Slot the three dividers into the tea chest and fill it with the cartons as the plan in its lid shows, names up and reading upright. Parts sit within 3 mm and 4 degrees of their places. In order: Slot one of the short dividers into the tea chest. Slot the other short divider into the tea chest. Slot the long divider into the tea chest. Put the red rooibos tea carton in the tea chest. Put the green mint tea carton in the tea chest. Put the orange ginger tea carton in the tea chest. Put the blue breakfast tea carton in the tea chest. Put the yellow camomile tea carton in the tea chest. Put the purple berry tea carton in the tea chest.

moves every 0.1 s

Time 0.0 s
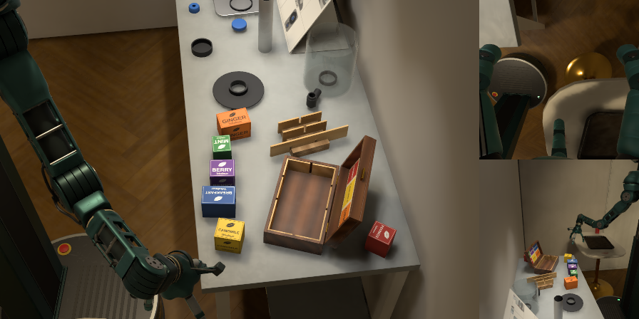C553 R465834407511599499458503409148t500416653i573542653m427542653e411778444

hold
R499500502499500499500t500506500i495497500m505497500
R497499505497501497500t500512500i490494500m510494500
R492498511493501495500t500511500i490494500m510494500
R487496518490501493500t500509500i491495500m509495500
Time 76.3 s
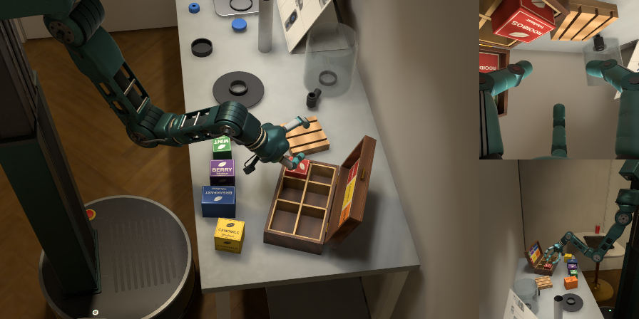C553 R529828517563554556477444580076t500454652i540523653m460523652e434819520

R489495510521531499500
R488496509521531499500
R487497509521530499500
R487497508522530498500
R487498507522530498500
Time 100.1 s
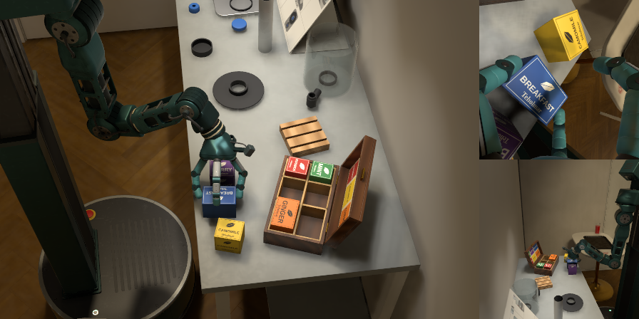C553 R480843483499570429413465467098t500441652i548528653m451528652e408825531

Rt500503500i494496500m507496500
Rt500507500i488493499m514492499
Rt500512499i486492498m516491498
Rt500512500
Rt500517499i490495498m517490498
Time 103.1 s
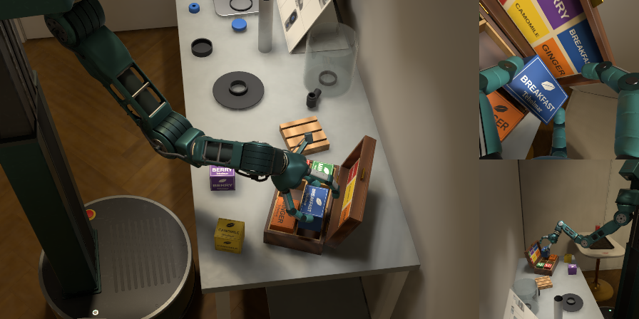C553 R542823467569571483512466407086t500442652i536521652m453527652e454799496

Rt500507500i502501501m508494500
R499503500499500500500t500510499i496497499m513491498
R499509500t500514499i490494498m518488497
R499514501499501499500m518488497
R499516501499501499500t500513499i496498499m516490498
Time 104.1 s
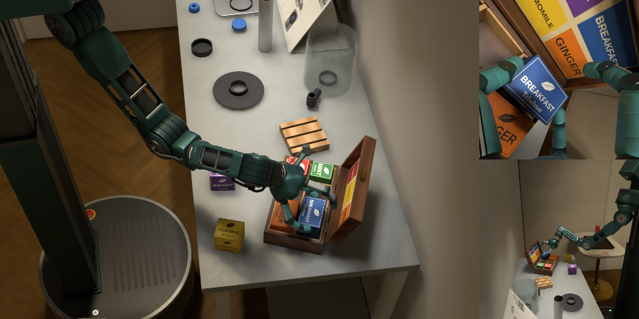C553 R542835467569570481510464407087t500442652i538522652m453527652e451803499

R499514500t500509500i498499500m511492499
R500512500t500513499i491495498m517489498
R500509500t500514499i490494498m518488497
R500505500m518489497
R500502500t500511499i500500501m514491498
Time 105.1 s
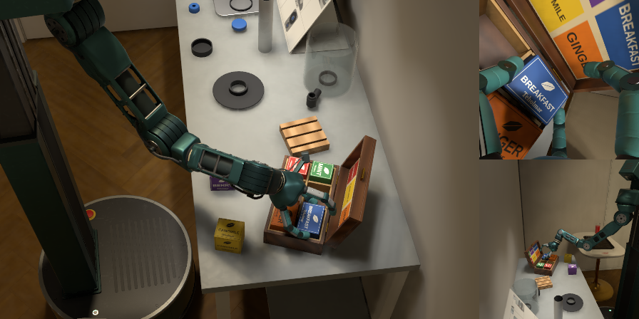C553 R541841467569570481510464407087t500442652i538522652m453527652e450804499

Rt500499500i496497499m501500500
Rt500499500i498499500m499500500
Rt500498500i501501500m499501500
Rt500497500i502501500m498501500
Rt500492500i511506500m493504500
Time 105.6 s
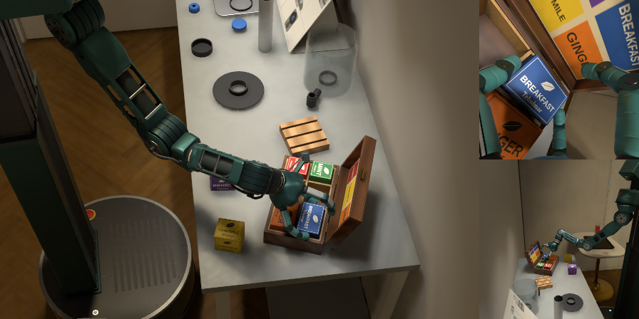C553 R541841467569570481510464407090t500439652i535520652m450529652e450804499

Ri516509501
Rt500498500i516509501m497502500
Rt500503500m501499500
R501500500t500505500
Rt500504500
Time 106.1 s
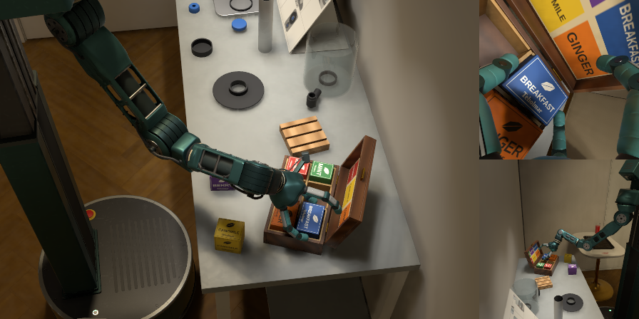C553 R542841467569570481510464407106t500437652i552530653m447531652e450804499

hold
R499496500
R499489500500501500500
R496483498501504499500t500505500i496497500m505497500
R492480495503509497500t500511500i491495500m510494500
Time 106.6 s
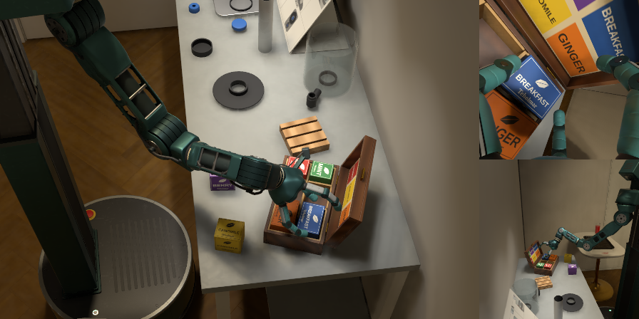C553 R540836466569569479506465406101t500441652i550529653m449529652e450804499

R484481492506517496500t500501500i498499500m502499500
R475483490510525495500t500503500i494497500m506497500
R469486491514529494500t500499500i497498500m503498500
R465491493517530494500t500502500
R464495496519529495500t500504500
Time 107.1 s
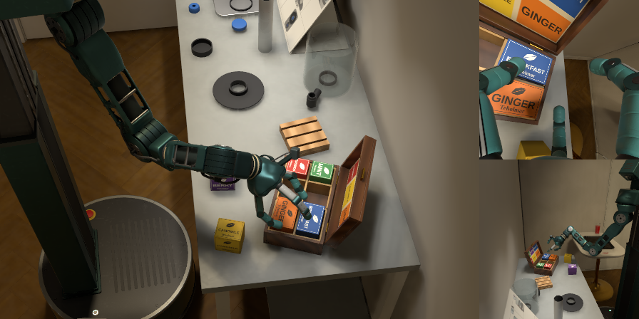C553 R525828461561570463457490410088t500445652i544525653m456525652e438813504

R464498497520528495500t500505500
R465500498521527495500t500502500i497498500m503498500
R466501499523526494500t500506500i491495499m509495499
R467502500524526494500t500502500i498499500m502499500
R468503501524525494500t500501500i502501500m498501500
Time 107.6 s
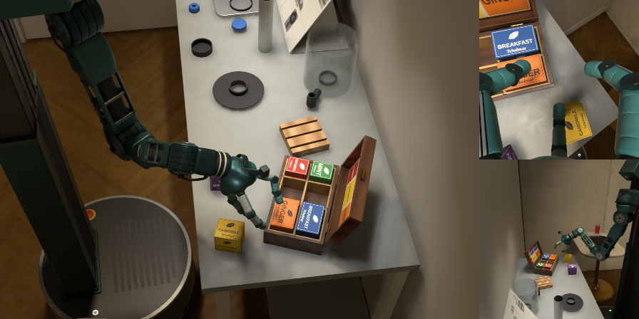C553 R506828461551580468421529446076t500452652i539523652m461523652e424820511

R470504501524524494500
R471506501525524494500
R474508500524522494500
R478510499521519495500
R482510499517516497500
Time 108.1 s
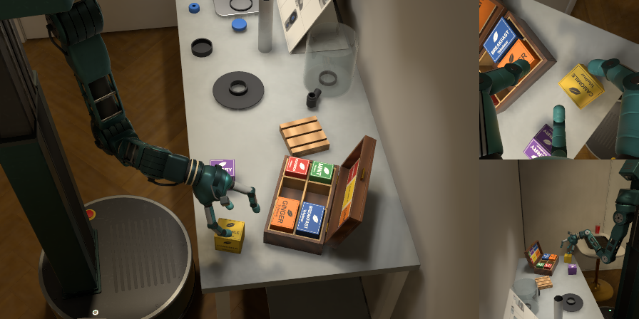C553 R491833461550585484414551498082t500451652i543525653m457525652e414823517

R487509500512512498500
R491508500509508499500
R493506499507506499500
R495504499505505499500
R498502500
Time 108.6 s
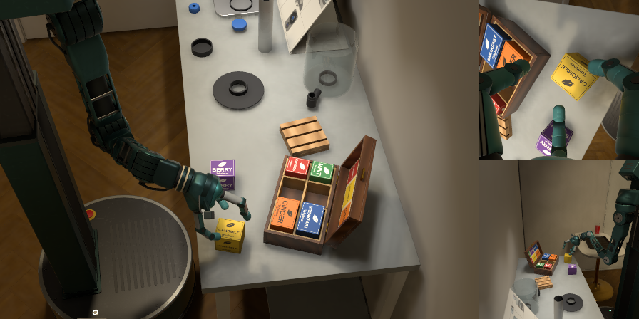C553 R487836461551586490416552518082t500451652i543525653m457525652e411824520

hold
hold
R503507500500499500500
R506514499t500503500i498499500m502499500
R507517499t500505500i496497500m504498500
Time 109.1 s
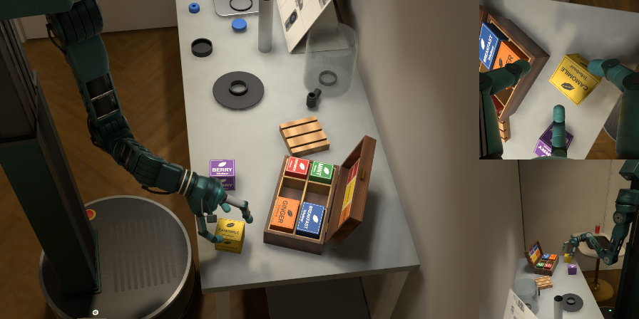C553 R489840461551586490416552517080t500452652i542524653m458524652e411824521

R506517499
R505514499m503498500
R504509499t500506499i492495499m508495499
R502504499t500502500i498499500m502499500
R501501500t500500501i501500500
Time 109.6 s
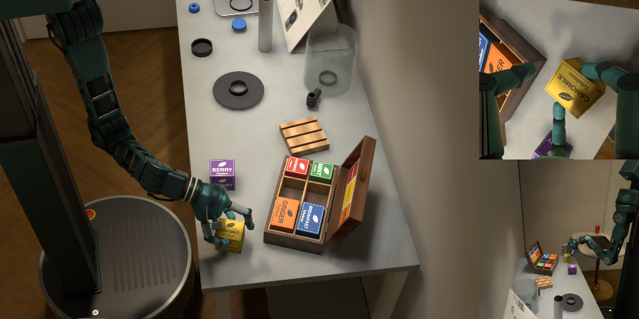C553 R491845461551586490416552517068t500457652i536521652m464521652e411824521

Rm497501500
Rt500503500i498499500m502499500
Rt500506499i496498500m504498500
hold
Rt500505500i496498500m504498500
Rt500504500i501500500m499500500
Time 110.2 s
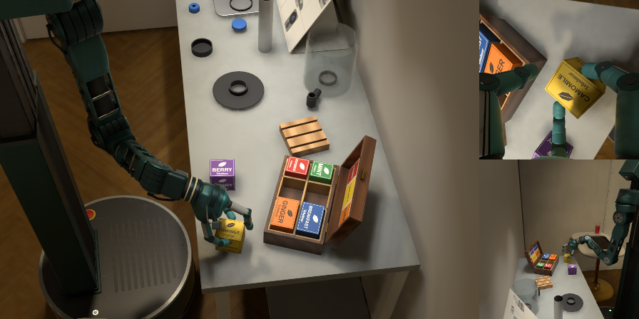C553 R491845461551586490416552517062t500463652i535520653m465520652e411824521

Rt500502500i495497499m504498499
Rt500504499i490494498m509495498
Rt500508498i485491496m515491496
Rt500508498
Rt500505498
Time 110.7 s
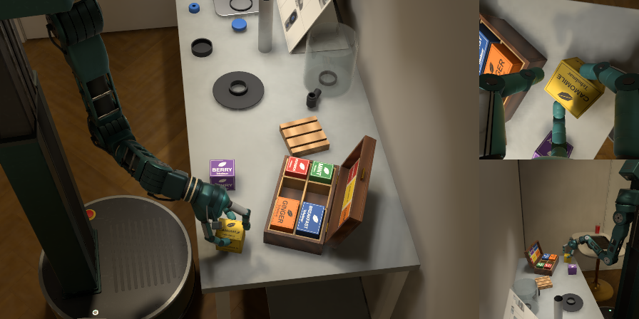C553 R491845461551586490416552517054t500471651i533519652m466519652e411824521

hold
hold
R498493501498498501500
R496486503496496502500
R498486505491492505500
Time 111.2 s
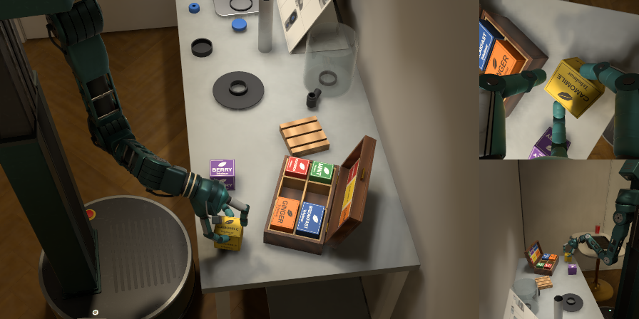C553 R490842461549586488414550511053t500473649i533519652m467519652e411824521

R501490507485487508500
R504492508479482510500
R506494509476479512500
R507496509475478513500
R507496508474478512500
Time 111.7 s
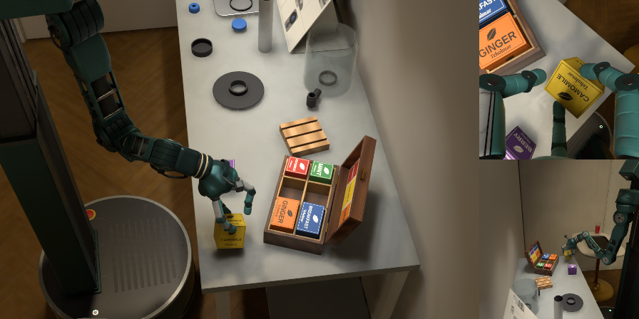C553 R492838465539586467411525462053t500473649i533519652m467519652e414824520

R507496508474477512500
R507497507475477512500
R507497505475477513500
R507497505475477513500
R508497505475477513500
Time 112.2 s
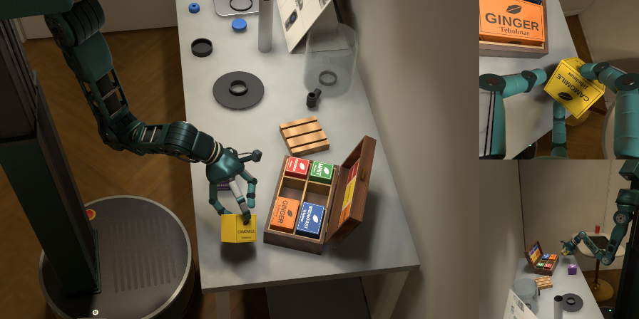C553 R496836468539573444437477426053t500473649i533519652m467519652e417824522

R508497504475477513500
R508497503475477513500
R508497503476477513500
R510497504476477514500
R511496504476477515500
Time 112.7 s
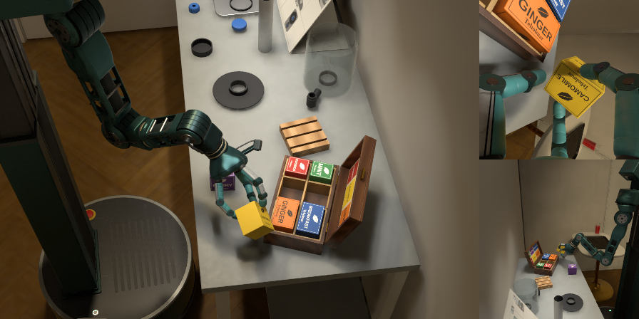C553 R502834470551555433482431430053t500473649i533519652m467519652e419823523

R512496504477476515500
R512496504477476515500
R513495505477477516500
R514494505478477517500
R515494505479477517500
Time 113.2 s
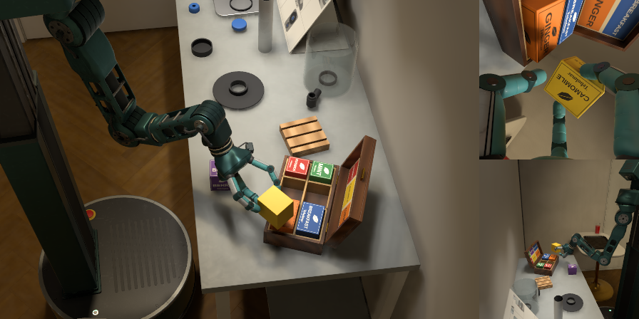C553 R509831472565545439531410468053t500473649i533519652m467519652e423823524

R516494506479476518500
R516494507479477519500
R516493507479477520500
R517492507480477521500
R517491507481478522500
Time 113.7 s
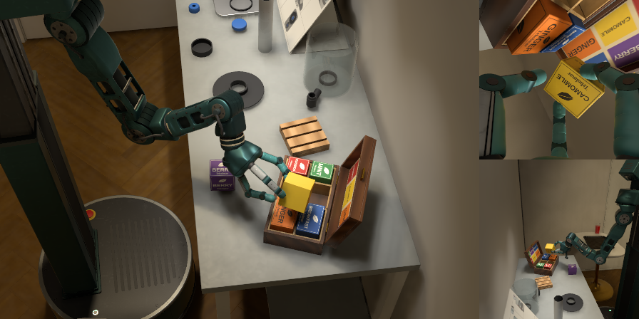C553 R518827476572549452565428523053t500473649i533519652m467519652e432820523

R517491508482479523500
R517490509482479524500
R516489509483480525500
R515489509484481526500
R514489510485482528500
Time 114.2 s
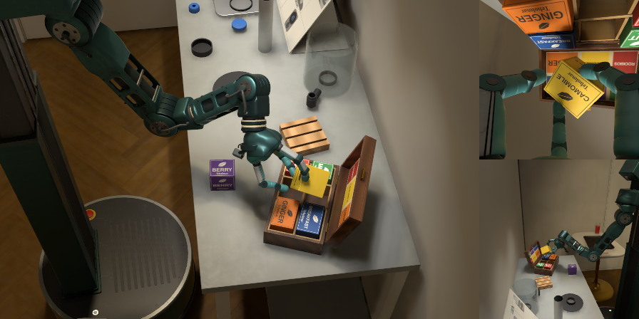C553 R527822481561568459571476566053t500473649i533519652m467519652e446814525

R513489510487483530500
R511491511488485531500
R509493512490486532500
R506497512491488533500
R503500511492490533500
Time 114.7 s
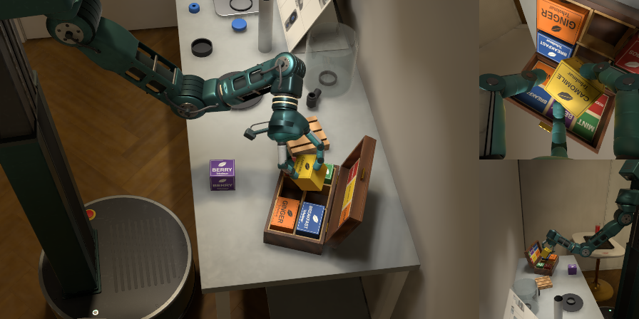C553 R530819487524586456548529582053t500473649i533519652m467519652e463802529

R499505509494493530500
R497509507496495526500
R496510505498496520500
R495508503499498514500
R495507502499499510500
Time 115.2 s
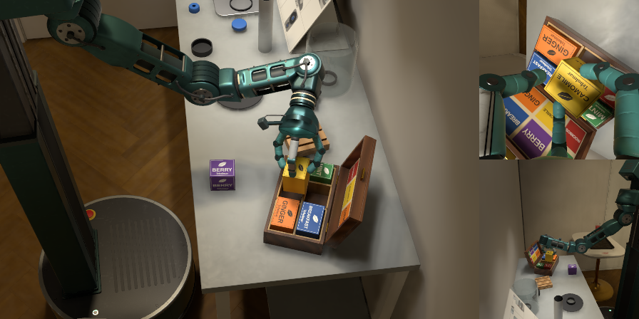C553 R527824489491587451526549583053t500473649i533519652m467519652e471793532

R496506501499499508500
R498504501499499505500
hold
hold
hold
R500506500
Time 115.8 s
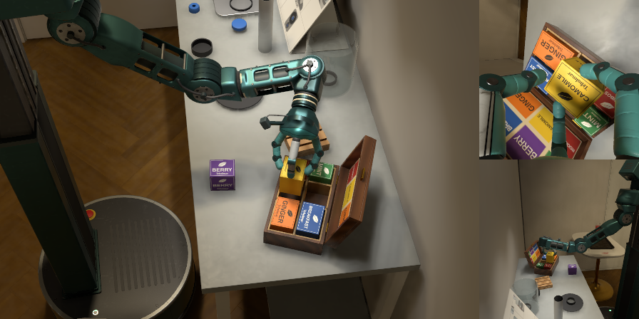C553 R527825490487586450522552583053t500473649i533519652m467519652e472791532

R500512500501500499500
R500515500
R500516500
R500516500
R500516500
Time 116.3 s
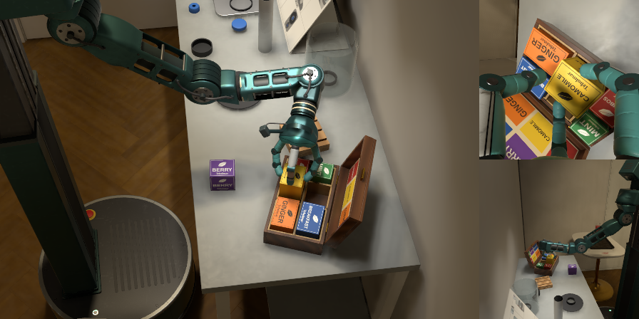C553 R527833490487586451522551583053t500473649i533519652m467519652e472792532

R500516500
R500516500
R500515500
R500513500
R500510501
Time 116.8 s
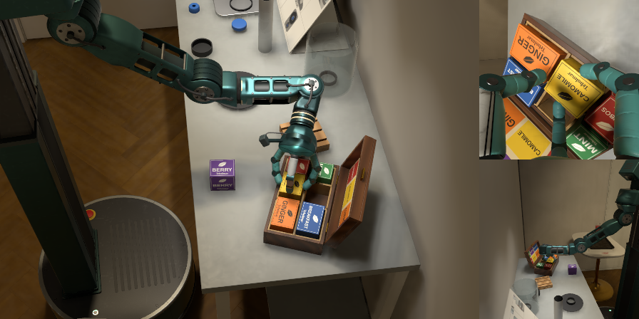C553 R527841490487586451522551583053t500473649i533519652m467519652e473791532

R500507501
R500503500
hold
hold
R500500500
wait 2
Rt500499500
Rt500496501i491495497m509495497
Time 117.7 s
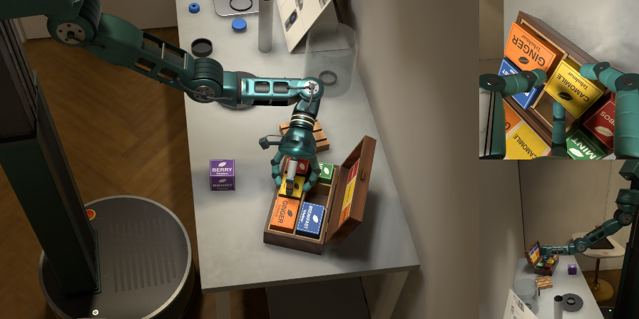C553 R527843490487586451522551583053t500473649i533519652m467519652e473791532

R500500499t500489502i499499499m501499499
Rt500485503i504502500m496502500
Ri504503500m496503500
Rt500493501i504502500m496502500
hold
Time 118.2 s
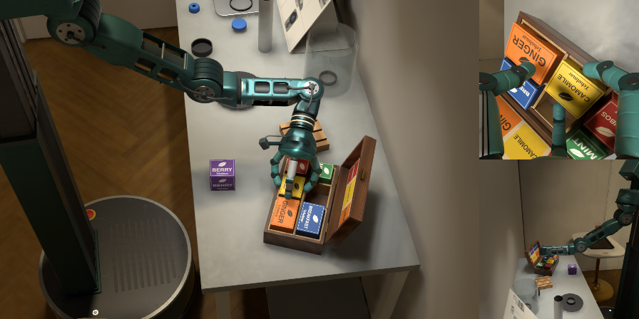C553 R527843489487586451522551583069t500457652i537522652m463522652e473790532

Rm499500500
hold
hold
R500493500i499500500
R500486500501500500500
R499483500502499499500
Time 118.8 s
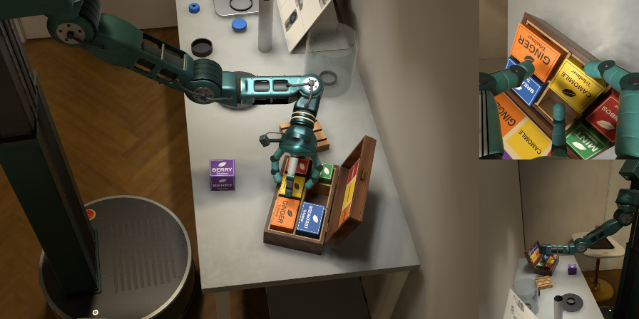C553 R527839489488587452522550584071t500456652i538522652m462522652e472791532

R497484500504497498500t500497500i503501500m498501500
R495486501508494496500t500491500i508504500m493504500
R491488502511491494500t500488500i510506500m490506500
R485490504513487493500t500491500
R479491505514483493500
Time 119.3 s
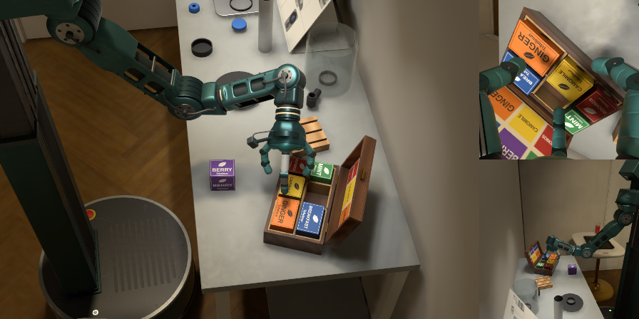C553 R522833491504595468510531594093t500445652i547527652m453527652e461803530

R472493508516478494500
R466495510517475495500
R463497512518473495500
R462498513518471496500
R462498513518470497500
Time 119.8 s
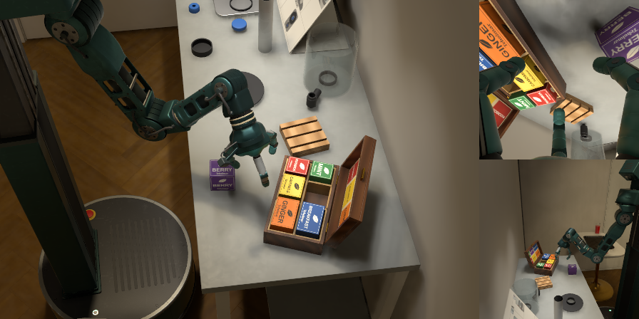C553 R503831499519598507463501593095t500444652i548528652m452528652e439817524

R462500513517470498500
R464503513516471499500
R468505513516472500500
R476507511514476500500
R483507508512480500500
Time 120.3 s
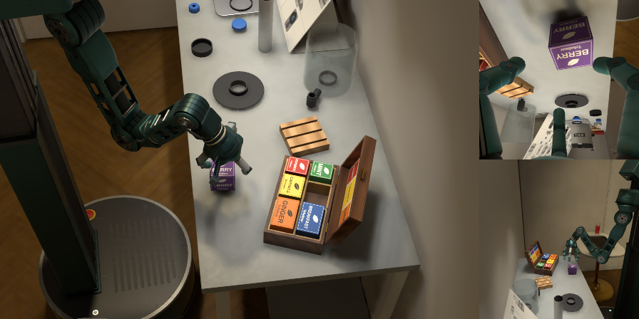C553 R486833506509591541423480561095t500444652i548528652m452528652e426821519

R489506506509485500500
R492505505507489500500
R494504504505492501500
R496502503504493500500
R499501502503496500500
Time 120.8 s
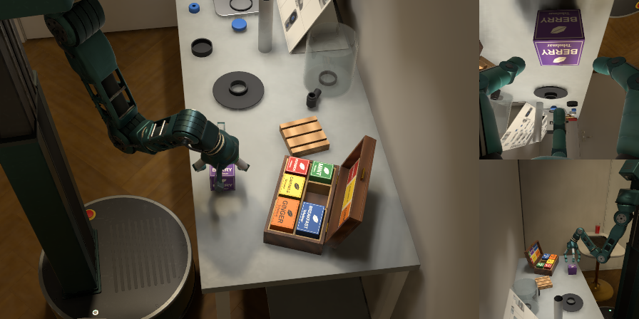C553 R482835509500586551413474543095t500444652i548528652m452528652e424822517

hold
R500500500500500500500
hold
R500501501
R500507503
R500514505500499500500t500503500i497498500m503498500
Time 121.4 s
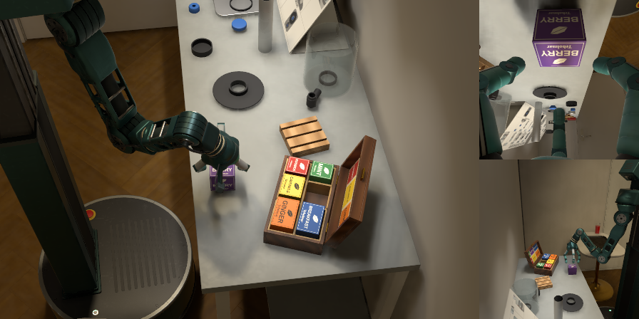C553 R482837510500586552413474542095t500444652i548528652m452528652e424822518

R499517506t500505500i495497500m505497500
R500517506t500505500
R500514506t500502500
R500510504t500506500i492496500m508495500
R500505502t500502500i497498500m503498500
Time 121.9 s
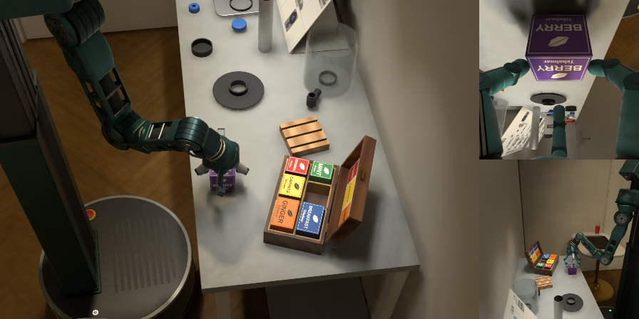C553 R482845513499586552413474542079t500451652i541524652m459523652e419823522

Ri501500500m499500500
Rt500498500
Rt500503500i498499500m503499500
Rt500505500i496498500
hold
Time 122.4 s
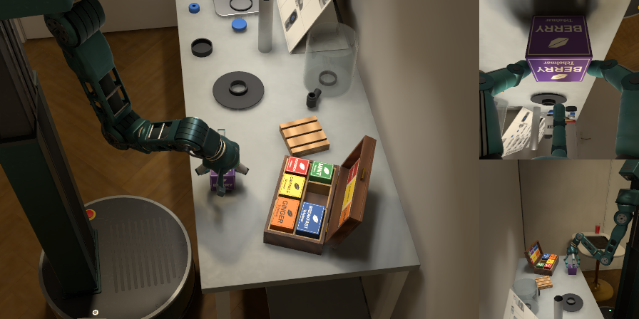C553 R482845513499586552413474542075t500454653i540523652m461522652e419823522

Rt500500499i500500501m504498500
Rt500502500i497498500m502499500
Rt500507499i491495499m507496499
Rt500512498i486492496m512493497
Rt500512498i485491496m512493497
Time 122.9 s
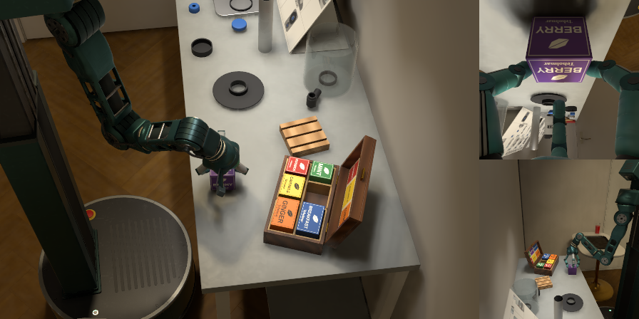C553 R482845513499586552413474542065t500455652i538522652m471517651e419823522

Rt500514497i484491496m510494497
hold
Rm503498500
Rt500513498
hold
R500499500
R501493497
